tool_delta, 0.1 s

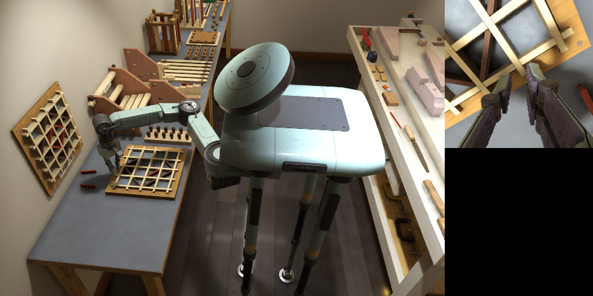R -490 1063 1028, -2 100 -1, -63 -2 -77, 17. Base. Camera 1133, -1 68 74, 100 1 0

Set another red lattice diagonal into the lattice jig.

R471560501501500468500 B500500500
